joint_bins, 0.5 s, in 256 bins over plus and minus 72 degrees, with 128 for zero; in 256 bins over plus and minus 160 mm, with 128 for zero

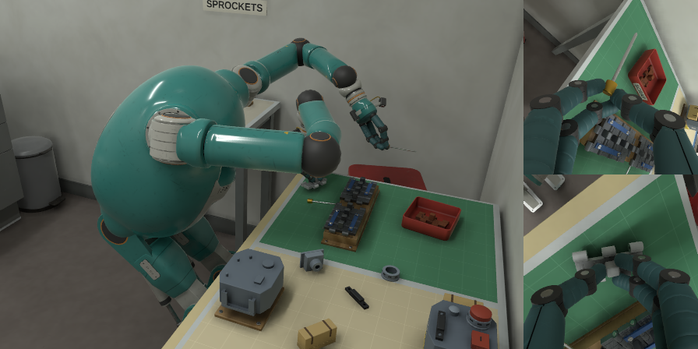R joints 119 27 -72 113 -98 87 -123, 366 110 41, 11 15 -98, 58 79 18, 5, tips 0 -12 145, 12 12 146, -12 9 146. L joints 87 98 -50 130 -106 48 14, 545 220 122, 61 -35 -71, 36 -67 65, 0, tips 0 8 145, 12 -13 146, -12 2 144. Torso joints 335. Base. Camera 560 -1137 675, -24 86 -45, 96 29 2

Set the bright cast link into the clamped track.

137 130 137 126 140 135 127 0 128 130 127 128 126 127 128 126 127 128 128 128 128 128 128 128 0 128 128 128 128 128 128 128 128 128 128 128 128 128
